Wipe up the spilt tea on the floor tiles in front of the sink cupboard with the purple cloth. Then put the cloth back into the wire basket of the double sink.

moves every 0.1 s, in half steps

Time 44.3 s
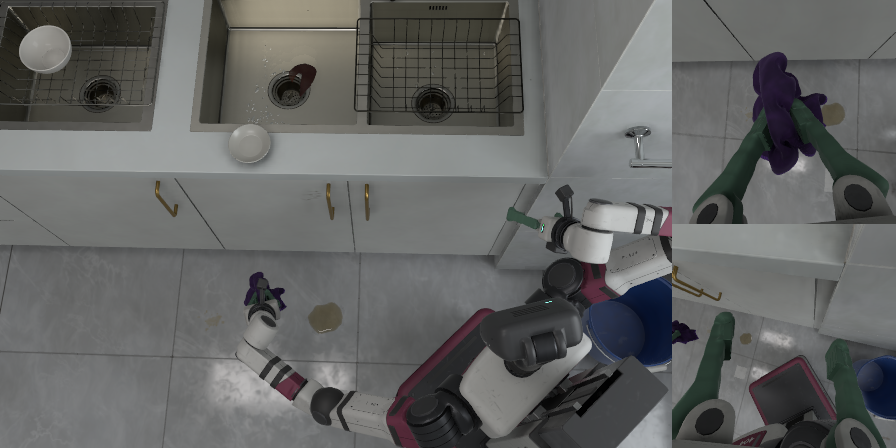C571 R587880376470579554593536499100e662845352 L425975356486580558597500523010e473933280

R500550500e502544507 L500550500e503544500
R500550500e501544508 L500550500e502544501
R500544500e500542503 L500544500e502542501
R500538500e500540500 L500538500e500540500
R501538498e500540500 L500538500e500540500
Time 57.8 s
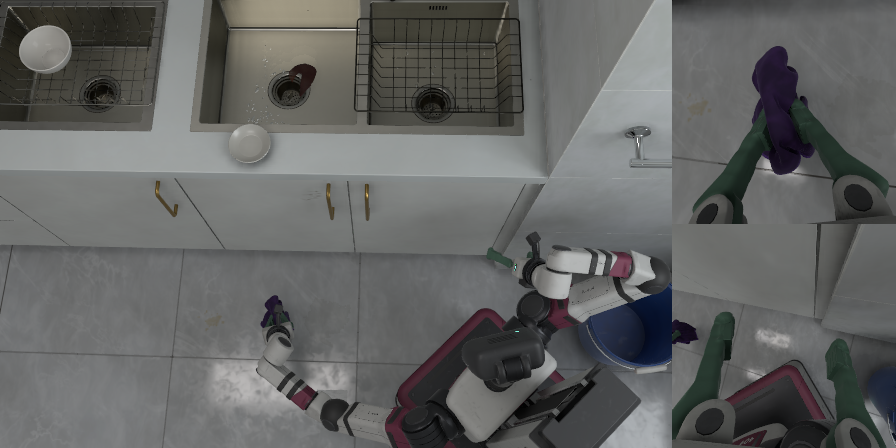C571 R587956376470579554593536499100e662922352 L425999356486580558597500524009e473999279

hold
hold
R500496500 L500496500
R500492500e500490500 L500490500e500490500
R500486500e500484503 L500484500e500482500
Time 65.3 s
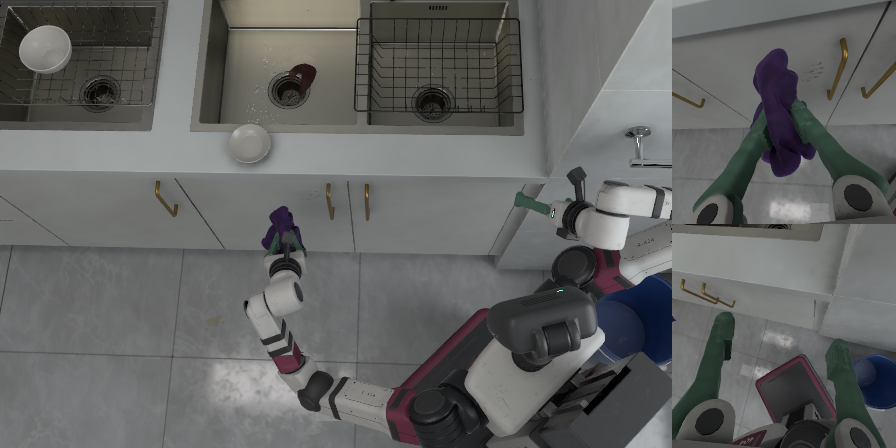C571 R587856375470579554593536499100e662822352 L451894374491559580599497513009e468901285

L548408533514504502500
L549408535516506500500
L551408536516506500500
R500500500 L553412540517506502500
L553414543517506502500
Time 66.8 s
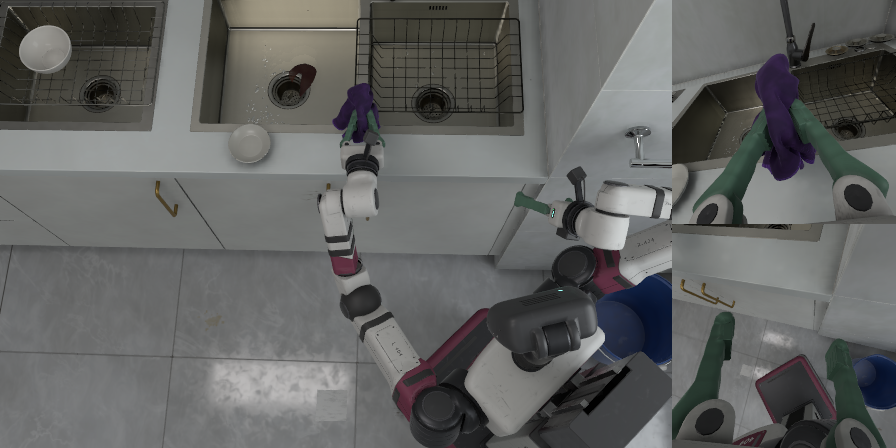C571 R587856376470579554593536499100e662822352 L498850428502520598600498498009e493881329

L563506586514502502500
L564506585516500500500
L565508580514498502500
L568516572513496503500
L555536550506500502500
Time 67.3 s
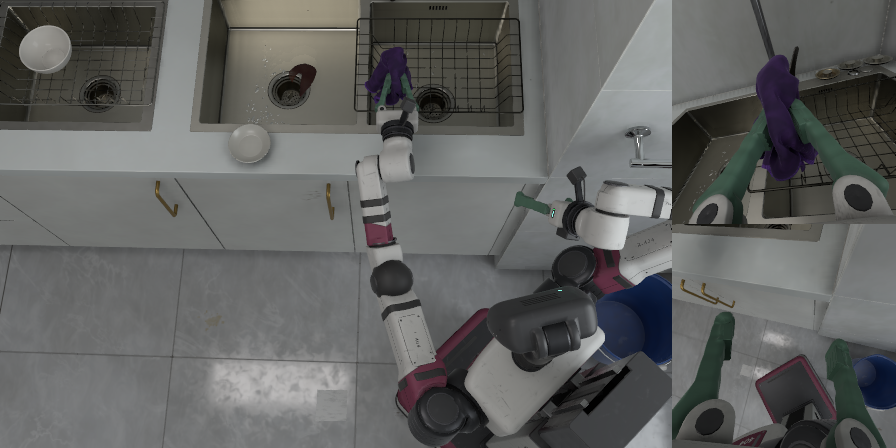C571 R587856376470579554593536499100e662822352 L516853450501509600600500499009e510870338

L536554526495504503500
L520566507486510501500
L517570496483514501500
L518568492482516503500
L516562490483516501500
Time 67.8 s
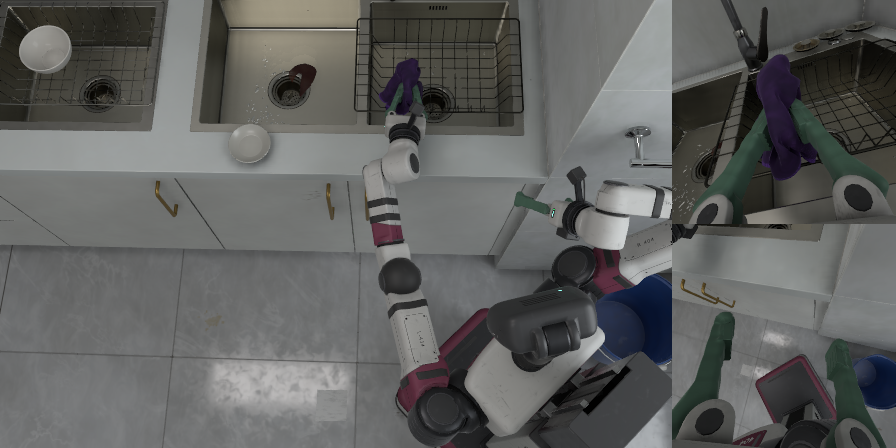C571 R587856376470579554593536499100e662822352 L523871451512522597599501488009e514871340

L513546491489514501500
L509530492493508499500
L505512497496504499500
L501502498499504502500
hold
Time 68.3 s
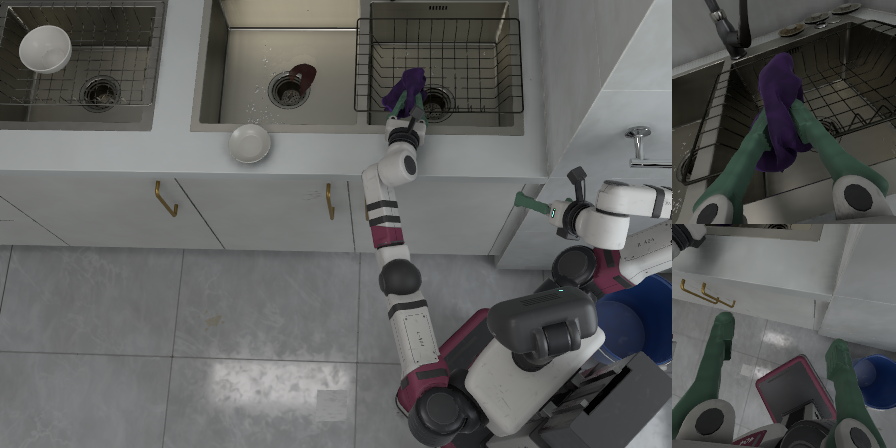C571 R587856376470579554593536499100e662822352 L524876450517527595598500482009e514873339

hold
L501500498
hold
hold
hold
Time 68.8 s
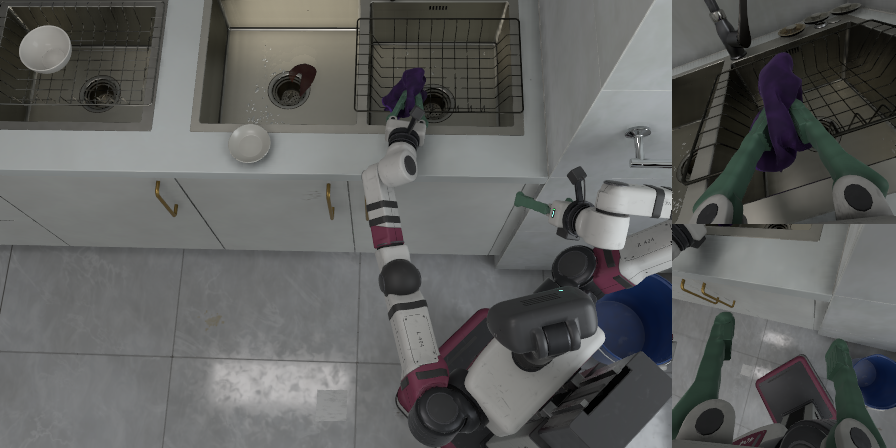C571 R587856376470579554593536499100e662822352 L524877450517527595598500482009e514873339

hold
hold
hold
L500500500500500500540
L500500500500500500540
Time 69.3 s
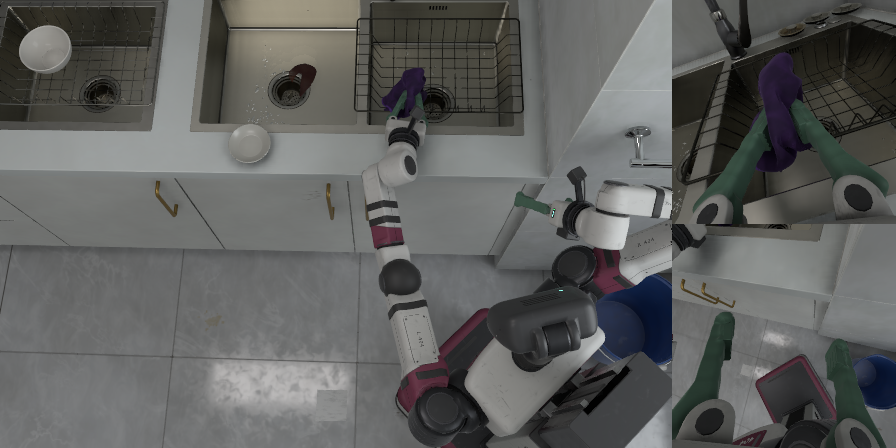C571 R587856376470579554593536499100e662822352 L524877450517527595598500482009e514873339

L500500500500500500540
L501500498500502500540
L501500498500502500540
L498500499500500500540
L498498499500500500536
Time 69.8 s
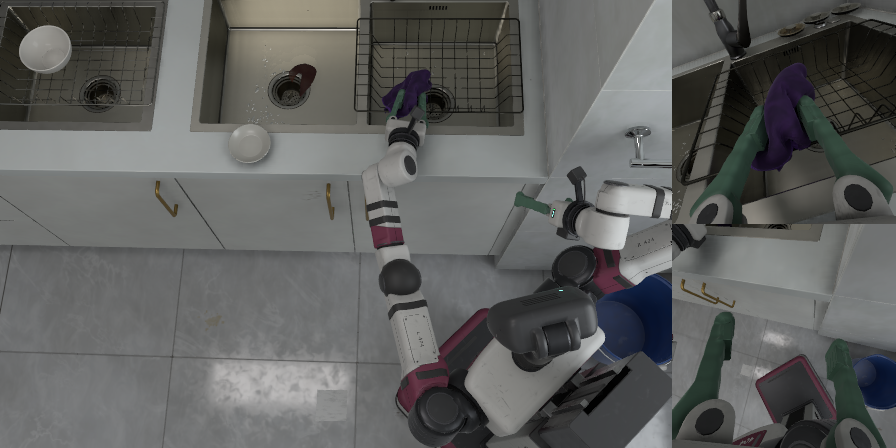C571 R587856376470579554593536499100e662822352 L524877450517527595598500482034e514873339

hold
hold
hold
hold
hold
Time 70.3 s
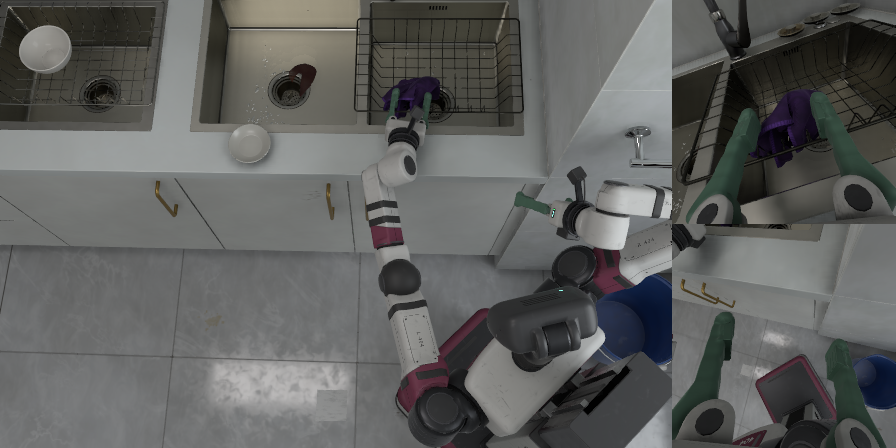C571 R587856376470579554593536499100e662822352 L524877450517527595598500482057e514873339

L501494496500500500507
L500482484
L498468469500500500521
L496454449
L495450432498500499531
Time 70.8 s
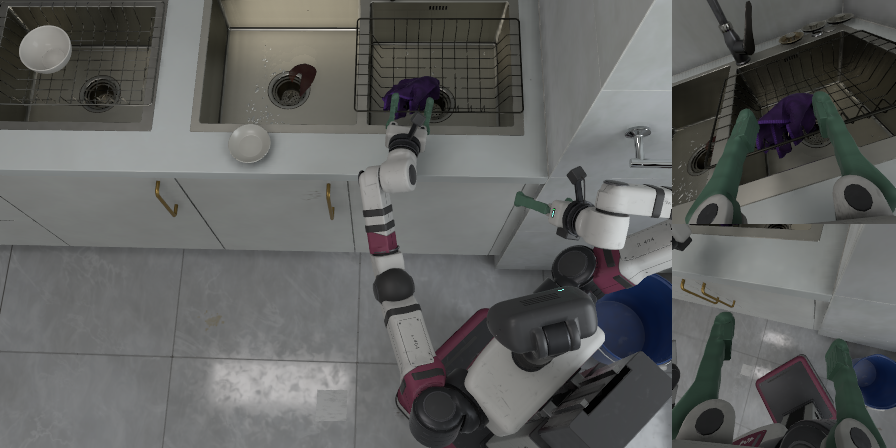C571 R587856376470579554593536499100e662823352 L524868441517527595598500482065e511881337

L494454421
L495458417500500500528
L498460416
L499468428498502499513
L499478449
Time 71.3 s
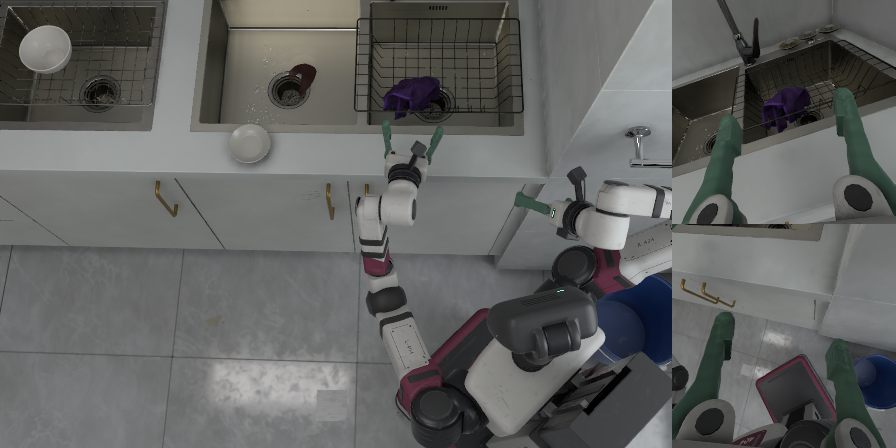C571 R587856375470579554593536499100e662823352 L523858420517526595598500483100e507891332

L499488473
L501496490
hold
hold
hold
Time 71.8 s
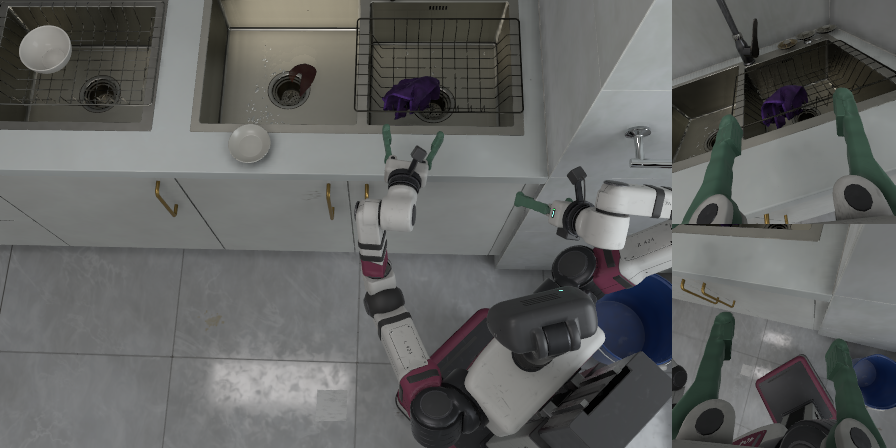C571 R587856376470579554593536499100e662823352 L523857418518527595598500482100e506891332

hold
hold
hold
hold
hold
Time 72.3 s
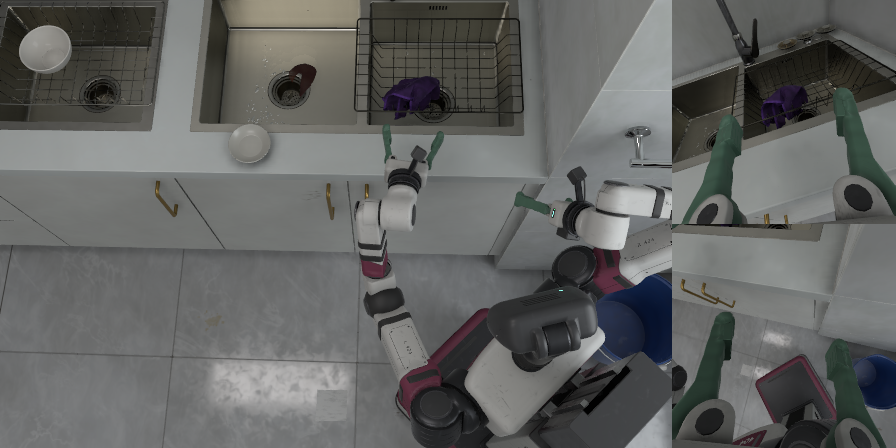C571 R587856376470579554593536499100e662822352 L523857418518527595598500482100e505891332

hold
hold
hold
hold
hold
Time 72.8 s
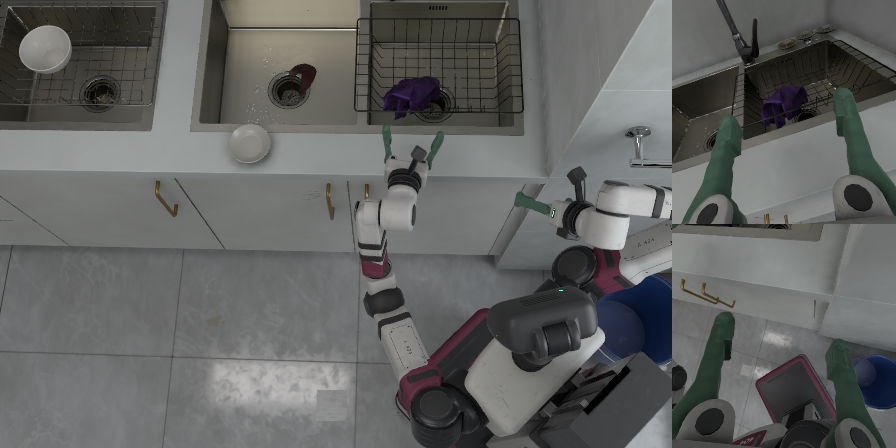C571 R587856376470579554593536499100e662822352 L523857418518527595598500482100e505891332

hold
hold
hold
hold
hold
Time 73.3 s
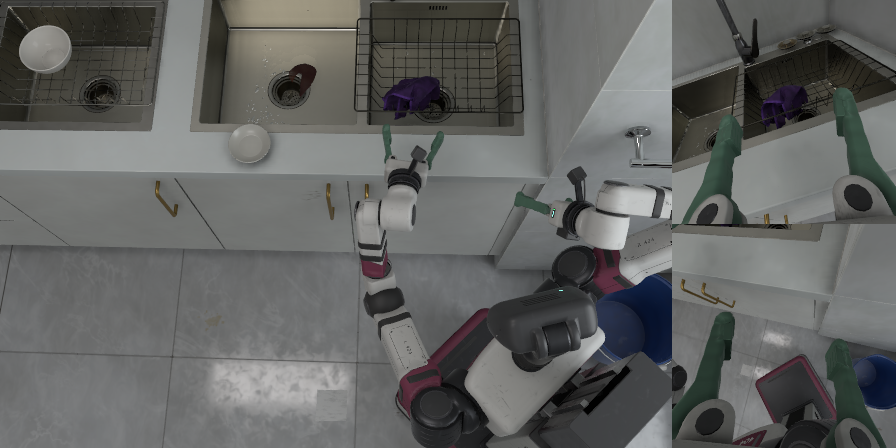C571 R587856376470579554593536499100e662822352 L523857418518527595598500482100e505891332

done
